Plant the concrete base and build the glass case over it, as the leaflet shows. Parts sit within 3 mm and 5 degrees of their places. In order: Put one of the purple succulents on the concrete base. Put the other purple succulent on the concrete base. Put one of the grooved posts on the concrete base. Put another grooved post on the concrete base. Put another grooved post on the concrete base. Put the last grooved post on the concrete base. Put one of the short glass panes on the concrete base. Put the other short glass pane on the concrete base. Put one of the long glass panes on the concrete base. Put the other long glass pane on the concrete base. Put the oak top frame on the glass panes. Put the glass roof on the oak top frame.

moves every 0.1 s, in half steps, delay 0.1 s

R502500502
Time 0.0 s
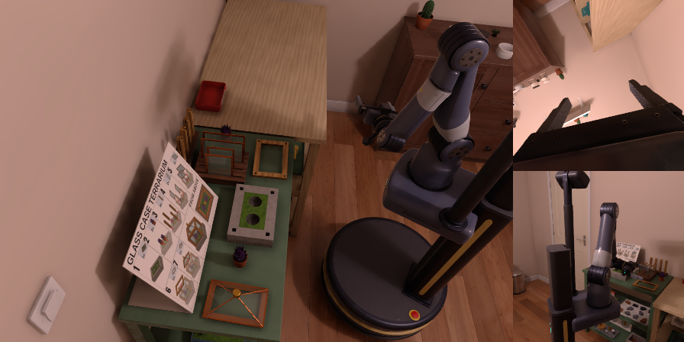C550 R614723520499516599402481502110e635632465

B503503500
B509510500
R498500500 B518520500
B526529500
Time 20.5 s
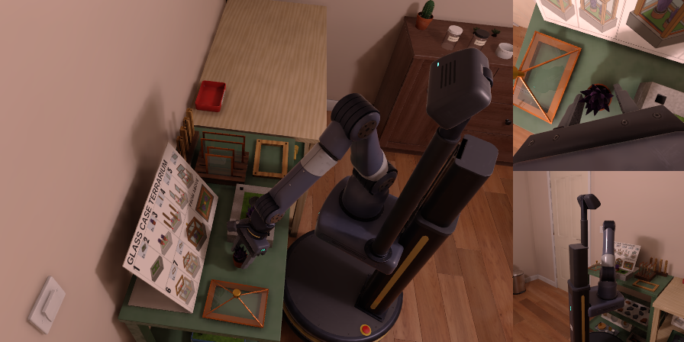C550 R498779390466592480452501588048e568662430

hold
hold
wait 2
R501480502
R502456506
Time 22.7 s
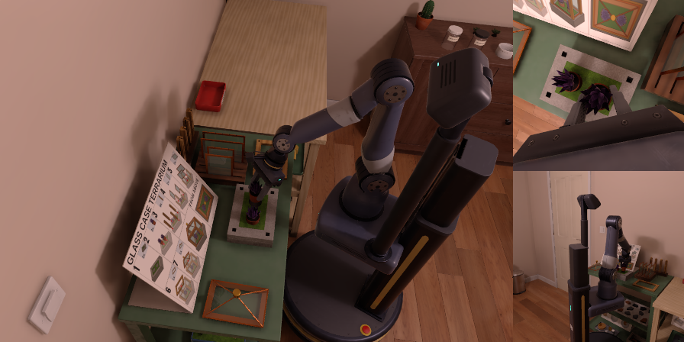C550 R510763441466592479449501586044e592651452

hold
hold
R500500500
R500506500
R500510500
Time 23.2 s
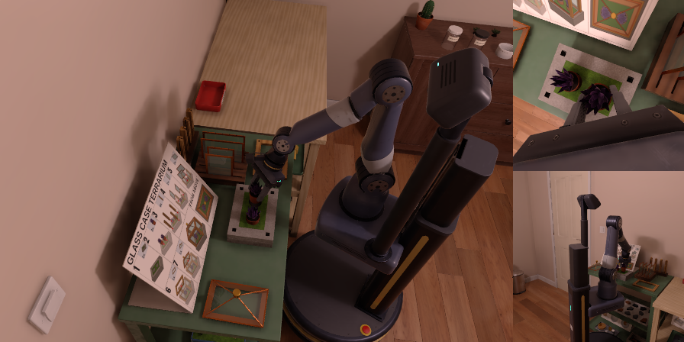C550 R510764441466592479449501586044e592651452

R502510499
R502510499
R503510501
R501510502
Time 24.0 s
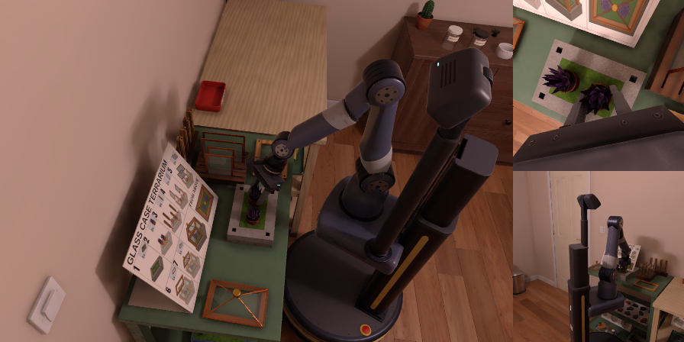C550 R510769441466592479449501586044e587652452

R501508502
R503510501
R502510499
R502510499
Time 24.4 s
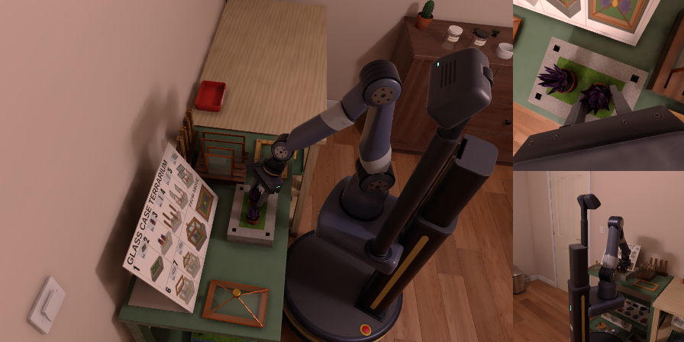C550 R510771441466592479449501586044e585653452

R503510501
R503506501
R501498502
hold
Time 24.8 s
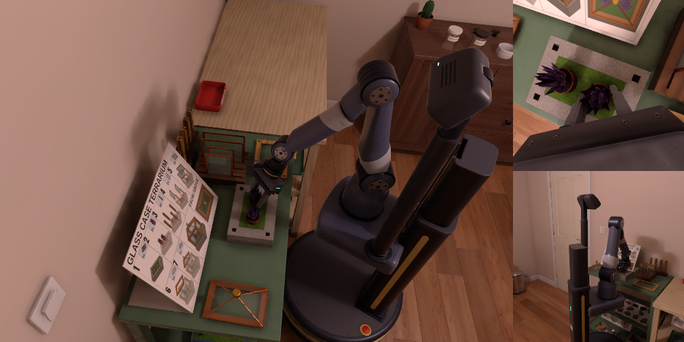C550 R510772441466591479449501586044e585653452

hold
hold
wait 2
R503500501498500501514
hold
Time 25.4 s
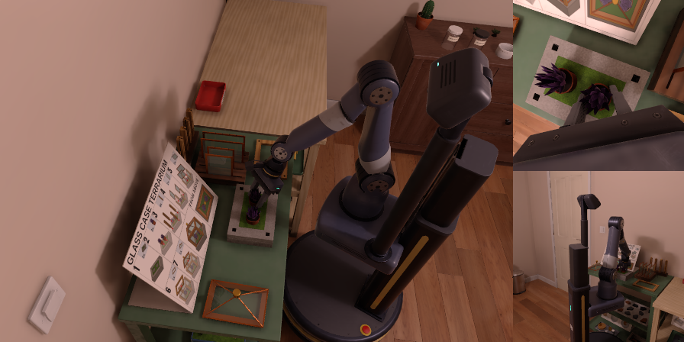C550 R510772441466591479449501586046e585653452

hold
hold
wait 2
R503476503
R506452504
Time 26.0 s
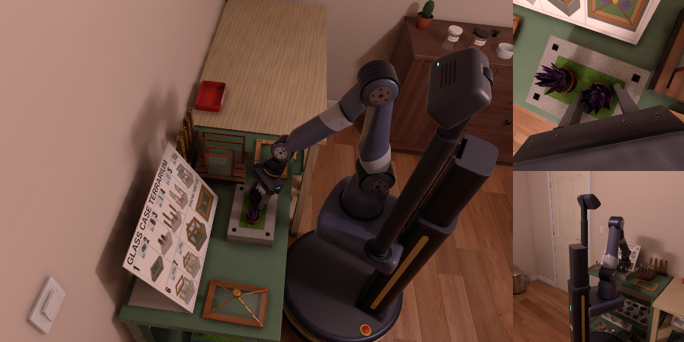C550 R510772441466591478449502586058e586652453

R506434504
R501428508500504500500
R484416521500510500500
R465410534500516500477
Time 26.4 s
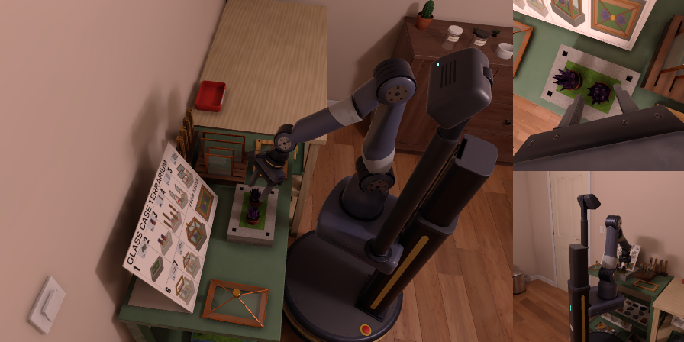C550 R510757442465591479451501587058e598650452

R445422547500520500500
R427438558500524500500
R413454565501526502500
R409466566501528502500
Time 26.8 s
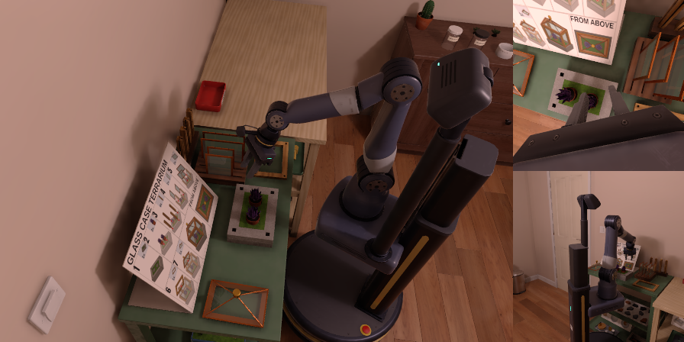C550 R496741453462591485466501594035e594651454

R408478564499528503500
R406486565499528504500
R403492568501530504500
R403498568501530502500
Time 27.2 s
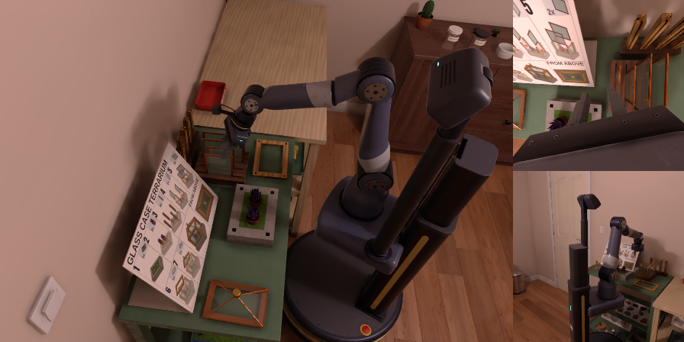C550 R476737467458591493486501599035e577655458

R405504566501526502500
R408508564501524504500
R413514561501520504500
R421518553501516504500
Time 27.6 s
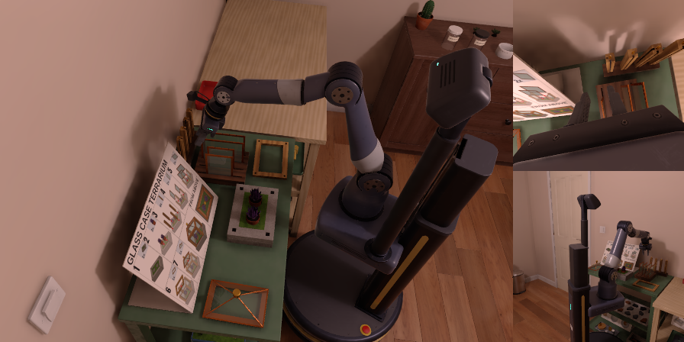C550 R455738480457590501505501600035e559665463

R443520542501512502500
R466514525501506502500
R485506512
hold
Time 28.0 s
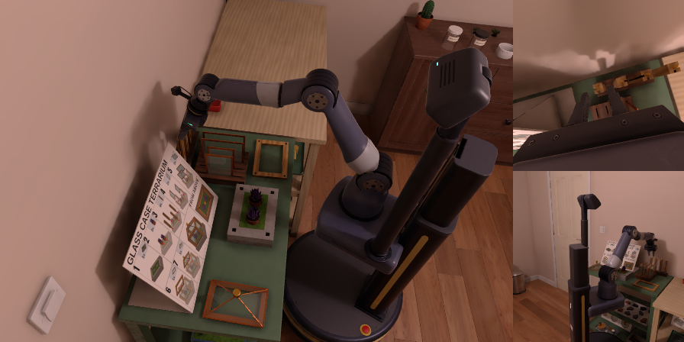C550 R444742488457590504512501599035e550672466

R502498499
hold
hold
hold
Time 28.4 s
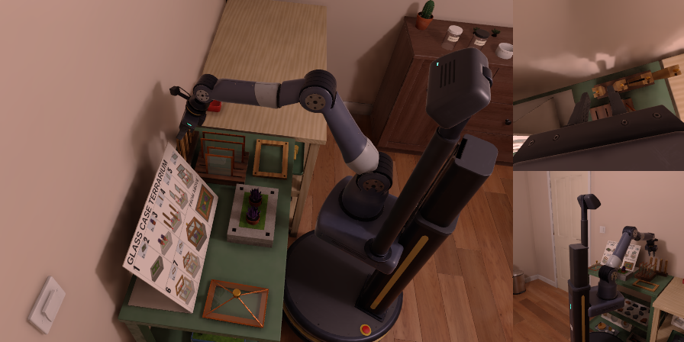C550 R444743488457590505512501599035e551671466

R504496499
hold
hold
R504498499
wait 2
R500512500
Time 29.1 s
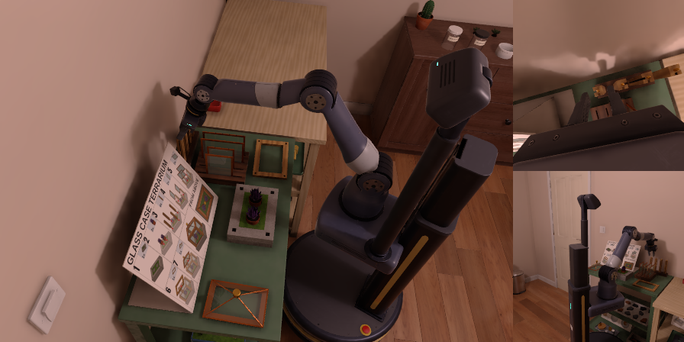C550 R444742488457590505512501599035e551671466

R497528499498500501500
R493540498
R489544500
R489544500
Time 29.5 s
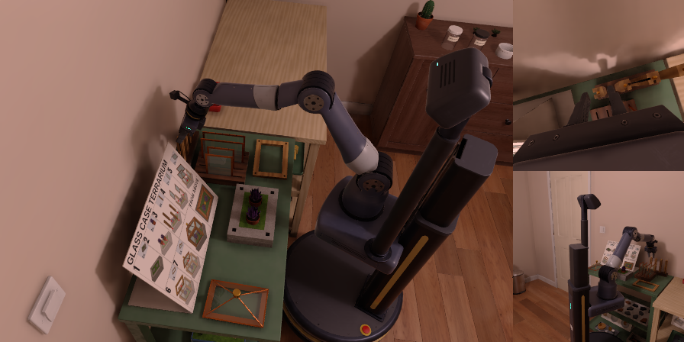C550 R443749487457590504512502599035e548674467

R492538501
R494528502500500500500
R498518501
hold
